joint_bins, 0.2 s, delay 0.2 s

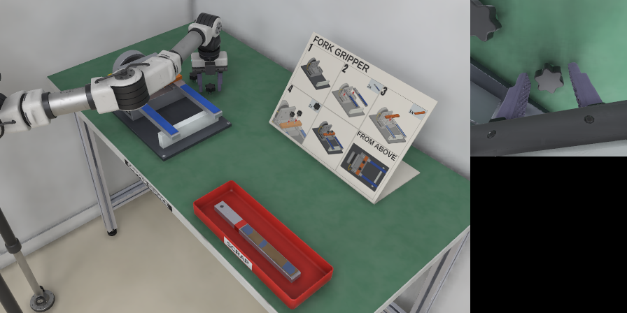R joints 19 97 -92 60 -83 92 -32, 882 132 12, -1 1 -100, 96 -28 -1, 50. Torso joints 593. Base. Camera 438 -1140 949, 28 68 -68, 92 -38 0

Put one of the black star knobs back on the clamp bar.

128 128 128 128 128 128 128 24 128 128 128 128
